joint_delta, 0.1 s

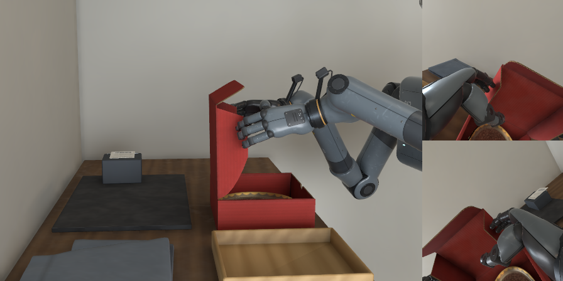R joints 8 22 -12 140 10 -59 101, 561 -134 247, 57 81 -17, 82 -57 0, 63, tips 16 7 123, 27 85 124, 6 87 125, -16 87 121. L joints 38 71 -19 120 -124 48 -76, 583 90 246, 38 -81 -44, -91 -42 0, 63, tips 17 -7 124, 27 -87 125, 6 -86 125, -16 -86 121. Torso joints 526. Base. Camera 915 1430 454, -16 -97 -17, -99 17 0

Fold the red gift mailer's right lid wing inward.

R501501500500503501499499t500500500i499498500m500500500r500500500 L502499498498503500497499t500500500i500503500m500500500r500499500 B500500500
